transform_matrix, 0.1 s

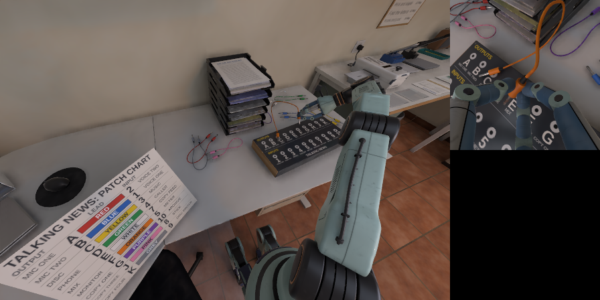R 507 -401 891, 40 60 -69, 31 -80 -51, 6, tips 0 -22 146, 4 1 147, -6 1 147. Base. Camera 54 184 1393, 58 -21 -79, -34 -94 0
matrix: 0.859 0.312 0.405 0.507 0.009 -0.801 0.599 -0.401 0.511 -0.511 -0.691 0.891; gripper: 0.006; thumb: 0.000 -0.022 0.146; index: 0.004 0.001 0.147; middle: -0.006 0.001 0.147
base: 0.000 0.000 0.000

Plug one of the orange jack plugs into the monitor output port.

matrix: 0.679 0.497 0.540 0.507 0.098 -0.791 0.604 -0.411 0.727 -0.358 -0.586 0.886; gripper: 0.016; thumb: 0.000 -0.007 0.139; index: -0.017 -0.010 0.131; middle: 0.017 -0.010 0.131
